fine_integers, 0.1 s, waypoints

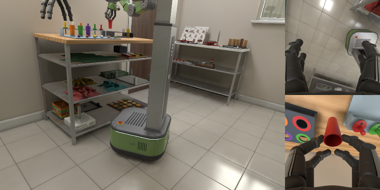R 525 -426 1031, 33 -7 -94, 24 97 1, 34, tips 18 -23 147, 18 26 146, -18 11 143, -18 -11 143. L 333 504 987, 0 0 -100, 0 -100 0, 126, tips 18 74 147, 18 -74 147, -18 -74 147, -18 74 147. Base. Camera -342 1299 962, 25 -91 -34, -95 -29 7
52456,-42641,103112,3355,27777,-499,3354,1836,-2347,14659,1842,2607,14628,-1842,1149,14281,-1842,-1111,14275,33290,50426,98686,31398,1,-23,12610,1842,7401,14657,1842,-7409,14653,-1842,-7408,14653,-1842,7408,14653,0,0,0

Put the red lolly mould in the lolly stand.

52016,-49928,102669,3575,27699,-647,1879,1836,-1321,14366,1842,1179,14210,-1842,1103,14323,-1842,-1126,14309,33289,50512,98642,31407,0,-14,12610,1842,7401,14657,1842,-7409,14653,-1842,-7408,14653,-1842,7408,14653,-20,-4,-1
